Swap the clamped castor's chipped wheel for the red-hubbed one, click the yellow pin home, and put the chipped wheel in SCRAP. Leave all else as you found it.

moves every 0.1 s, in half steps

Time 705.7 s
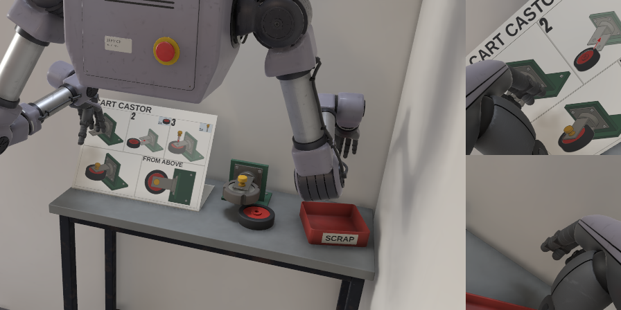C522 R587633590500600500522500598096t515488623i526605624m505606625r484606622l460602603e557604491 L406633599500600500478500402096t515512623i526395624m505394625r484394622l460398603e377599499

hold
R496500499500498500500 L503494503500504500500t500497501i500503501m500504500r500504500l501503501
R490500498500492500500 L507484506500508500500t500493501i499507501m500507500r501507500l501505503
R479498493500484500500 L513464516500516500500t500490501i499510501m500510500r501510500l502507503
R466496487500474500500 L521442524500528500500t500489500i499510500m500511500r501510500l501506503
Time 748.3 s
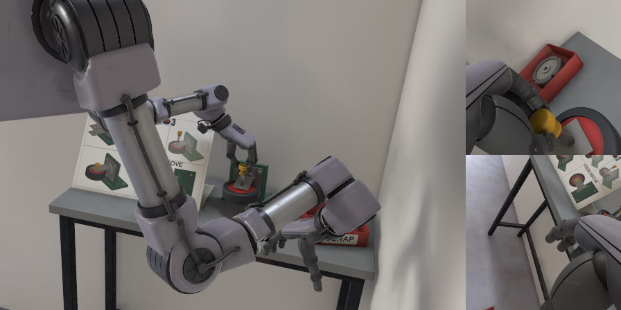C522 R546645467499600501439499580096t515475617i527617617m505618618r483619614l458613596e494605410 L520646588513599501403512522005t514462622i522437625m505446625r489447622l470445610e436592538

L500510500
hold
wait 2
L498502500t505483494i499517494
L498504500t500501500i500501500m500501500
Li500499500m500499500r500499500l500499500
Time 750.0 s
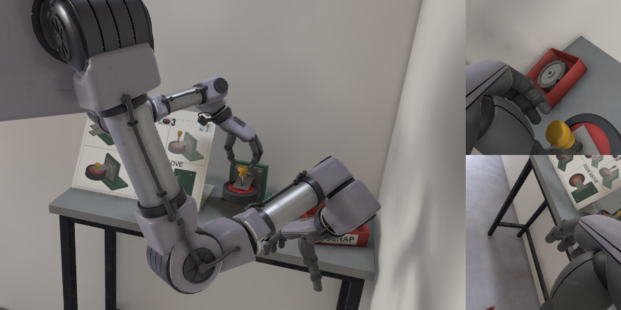C522 R546645467499600501439499579096t515475617i527617617m505618618r483619614l458613596e494605410 L520639588513599501403512522040t515480625i523423625m505426626r487426622l466426610e436593538

L527478490i500503501
L534496488
L532510487i500501500
L519520490
L505528495
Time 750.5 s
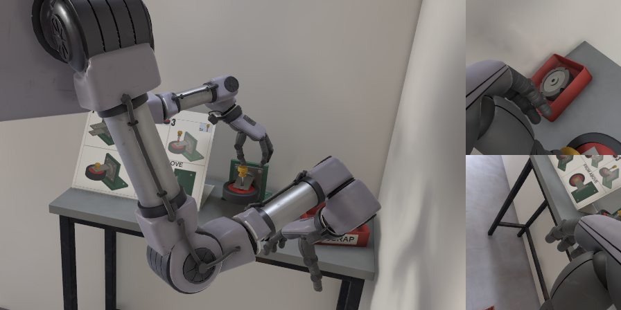C522 R546645467500600501439499579096t515475617i527617617m505618618r483619614l458613596e494605410 L527638585513599501403512522039t515480625i523426626m505426626r487425622l466426610e442590536

L499530498
L497532497
L495536495t500502500
L493544494
L495540495t500504501
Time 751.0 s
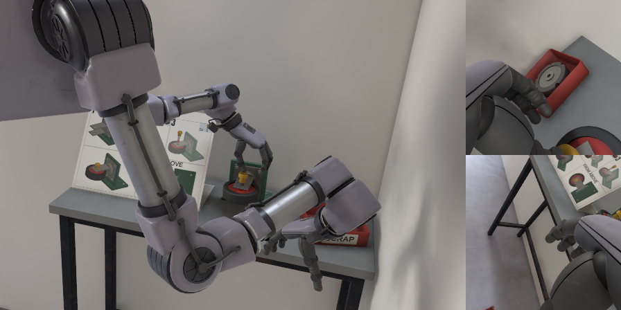C522 R546645467500600501439499579096t515475617i527617617m505618618r483619614l458613596e494605410 L528645585512599501403512522037t515478624i523426625m505426626r487425622l466426610e442589536

L495532495t500505501
L495522495
Lt500505501
hold
Lt500505501
Lt500507501i500498500m500498500r500499500l500498500
L496502499t500511501i500495500m500495500r500495500l499494500
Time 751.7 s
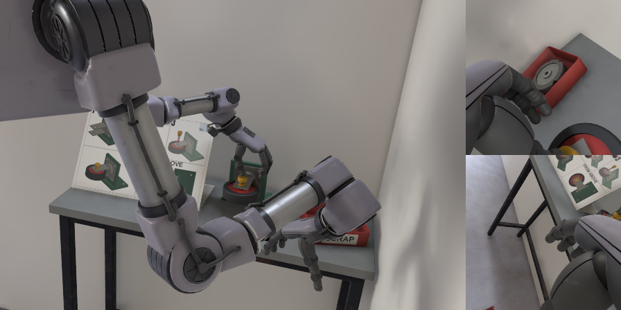C522 R546645467500600501439499579096t515475617i527617617m505618618r483619614l458613596e494605410 L528647585512599501403512522038t515479624i523426625m505426626r487425622l466426610e443589537

L498486501t500516500i501492500m500492500r499492500l498492500
L495466503t500521499i501490500m500490500r499489500l498490500
L494448499500500500500t500512499i501489500m500489500r499489500
L479434486499500506500t500504500i501491500m500491500r499492500l499496500
L461428476499500512500t500498500l499496499
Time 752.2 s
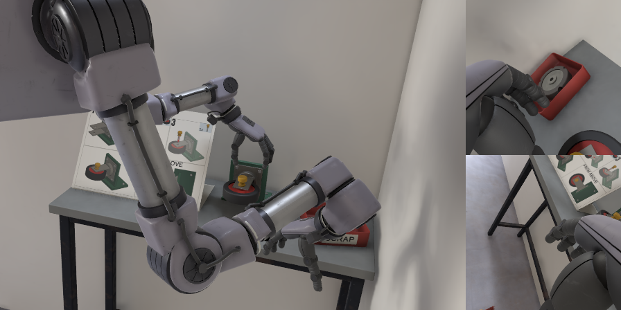C522 R546645467499600501439499579096t515475617i527617617m505618618r483619614l458613596e494605410 L525636584511599501403510522073t515500624i524411625m505411626r485411622l464413610e440591535

L449438473499500514500i500498500r500498500
L449448473499500514500
L462464478499500512500
L479478486498500508500
L491492496
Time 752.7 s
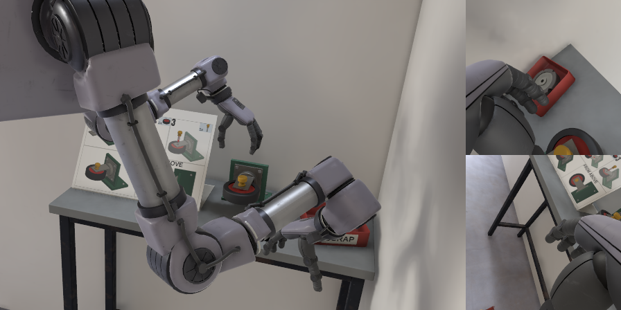C522 R546645466499600501439499580096t515475617i527617617m505618618r483619614l458613596e494605410 L515624578501600501402501522073t515497624i524409625m505409626r485409622l463410609e436595531

L496498499
L498500500500500502500
hold
hold
hold
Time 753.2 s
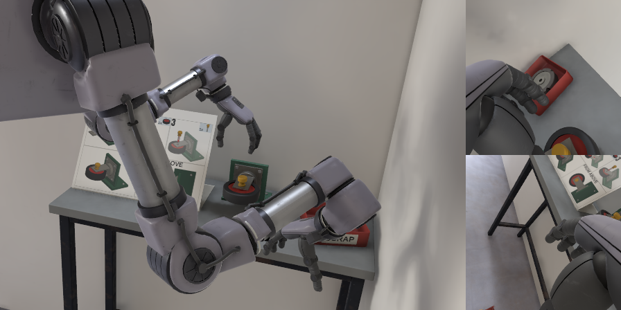C522 R546645467499600501439499579096t515475617i527617617m505618618r483619614l458613596e494605410 L514624578500600500402500522073t515497624i524409625m505409626r485409622l463410609e436595531

hold
hold
hold
hold
hold
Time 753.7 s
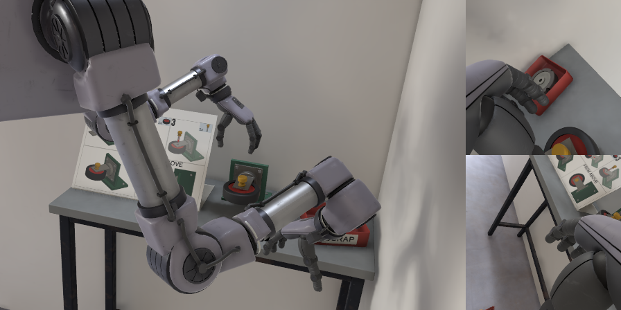C522 R546645467499600501439499579096t515475617i527617617m505618618r483619614l458613596e494605410 L514624578500600500402500522073t515497624i524409625m505409626r485409622l463410609e436595531

done
